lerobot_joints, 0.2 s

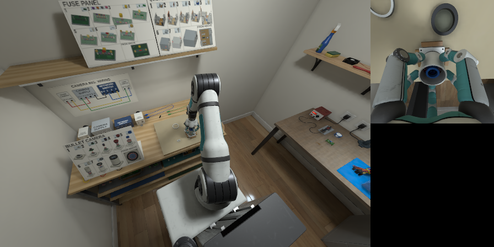R joints 20 51 100 0 29 131, 557 -183 83, -1 0 -100, -88 -48 0, 60, tips 0 -38 146, 35 -11 146, 22 31 147, -23 31 147, -37 -12 147. Torso joints 861. Base. Camera 11 151 952, 56 -28 -78, -45 -89 0
{"j1.pos": 20.2, "j2.pos": 51.0, "j3.pos": 100.0, "j4.pos": -0.2, "j5.pos": 29.1, "j6.pos": 131.3, "grip.pos": 38, "thumb_x.pos": 0.0, "thumb_y.pos": -37.6, "thumb_z.pos": 146.4, "index_x.pos": 35.3, "index_y.pos": -11.1, "index_z.pos": 145.9, "middle_x.pos": 21.6, "middle_y.pos": 30.9, "middle_z.pos": 146.8, "ring_x.pos": -22.7, "ring_y.pos": 30.9, "ring_z.pos": 146.7, "little_x.pos": -36.6, "little_y.pos": -11.6, "little_z.pos": 146.8, "t1.pos": 861.2, "forward.pos": 0.0, "left.pos": 0.0, "turn_left.pos": 0.0}

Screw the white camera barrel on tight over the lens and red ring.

{"j1.pos": 20.3, "j2.pos": 51.1, "j3.pos": 99.8, "j4.pos": 0.5, "j5.pos": 29.3, "j6.pos": 104.5, "grip.pos": 38, "thumb_x.pos": 0.0, "thumb_y.pos": -38.2, "thumb_z.pos": 146.2, "index_x.pos": 35.5, "index_y.pos": -11.5, "index_z.pos": 145.6, "middle_x.pos": 22.2, "middle_y.pos": 31.6, "middle_z.pos": 146.8, "ring_x.pos": -21.8, "ring_y.pos": 30.5, "ring_z.pos": 146.7, "little_x.pos": -35.6, "little_y.pos": -11.6, "little_z.pos": 146.8, "t1.pos": 861.2, "forward.pos": -0.1, "left.pos": 0.0, "turn_left.pos": 0.0}
